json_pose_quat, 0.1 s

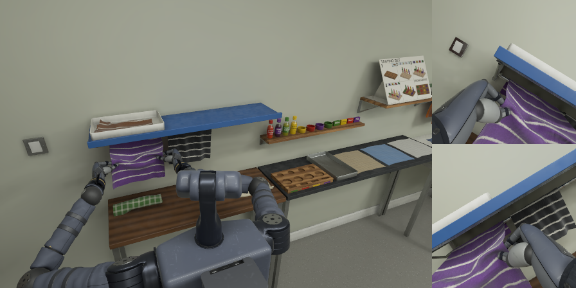R 660 27 1199, 65 73 -20, 75 -58 31, 0, tips 14 41 125, 16 52 126, 6 45 62, -10 43 56, -22 42 51. L 662 228 1200, 63 -75 -20, -77 -56 -30, 0, tips 15 -40 125, 16 -52 126, 7 -45 63, -10 -43 56, -22 -42 51. Base. Camera -455 174 1816, 83 -32 -45, -37 -93 -1
{"right": {"position": [0.660, 0.027, 1.199], "rotation": [0.163, -0.646, -0.429, -0.610], "gripper": 0.000, "thumb": [0.014, 0.041, 0.125], "index": [0.016, 0.052, 0.126], "middle": [0.006, 0.045, 0.062], "ring": [-0.010, 0.043, 0.056], "little": [-0.022, 0.042, 0.051]}, "left": {"position": [0.662, 0.228, 1.200], "rotation": [0.175, 0.642, -0.435, 0.607], "gripper": 0.000, "thumb": [0.015, -0.040, 0.125], "index": [0.016, -0.052, 0.126], "middle": [0.007, -0.045, 0.063], "ring": [-0.010, -0.043, 0.056], "little": [-0.022, -0.042, 0.051]}, "base": [0.000, 0.000, 0.000]}

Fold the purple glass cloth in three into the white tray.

{"right": {"position": [0.643, 0.028, 1.203], "rotation": [0.161, -0.648, -0.436, -0.603], "gripper": 0.001, "thumb": [0.016, 0.052, 0.121], "index": [0.018, 0.042, 0.122], "ring": [-0.011, 0.044, 0.055], "little": [-0.022, 0.042, 0.050]}, "left": {"position": [0.645, 0.228, 1.206], "rotation": [0.176, 0.644, -0.441, 0.600], "thumb": [0.015, -0.052, 0.122], "index": [0.018, -0.041, 0.122], "ring": [-0.010, -0.042, 0.056]}, "base": [0.000, 0.000, -0.001]}
